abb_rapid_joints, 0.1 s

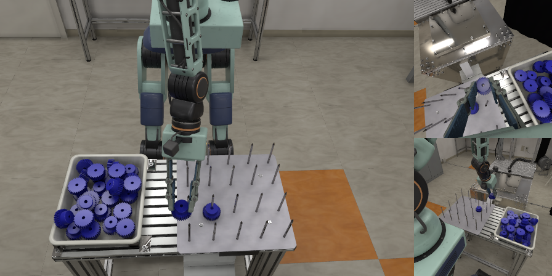R joints 9 44 10 123 29 -18 -27, 557 -16 160, 49 -6 -87, -12 -99 0, 33. Torso joints 346. Base. Camera 958 -6 871, -64 6 -76, 5 100 4
MoveAbsJ [8.7,43.6,10.0,122.9,29.2,-18.4,-26.6], vmax, fine, tool0;
g_MoveTo 33.3;
Set_torso [346.2];
Set_base [0.0,0.0,0.0];

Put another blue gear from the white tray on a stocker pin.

MoveAbsJ [1.5,42.9,8.5,119.9,32.4,-14.7,-28.8], vmax, fine, tool0;
g_MoveTo 24.5;
Set_base [0.0,-0.2,0.0];
